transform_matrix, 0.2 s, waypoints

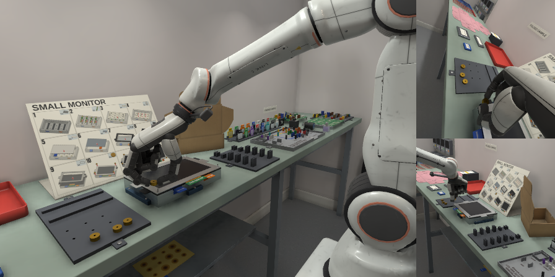R 524 197 61, 3 4 -100, 60 80 5, 4, tips 25 48 154, 26 84 156, 9 63 95, -14 59 84, -31 58 76. Base. Camera 11 531 339, 66 -71 -25, -73 -68 -2
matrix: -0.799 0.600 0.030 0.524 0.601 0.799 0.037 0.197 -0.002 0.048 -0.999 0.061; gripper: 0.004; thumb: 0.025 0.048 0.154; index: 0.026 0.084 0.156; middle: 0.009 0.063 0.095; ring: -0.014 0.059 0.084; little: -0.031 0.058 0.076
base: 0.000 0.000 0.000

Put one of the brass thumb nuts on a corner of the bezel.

matrix: -0.825 0.565 0.018 0.523 0.565 0.824 0.031 0.186 0.003 0.036 -0.999 0.059; gripper: 0.001; thumb: 0.024 0.052 0.153; index: 0.026 0.082 0.155; middle: 0.009 0.063 0.093; ring: -0.014 0.060 0.083; little: -0.030 0.058 0.076
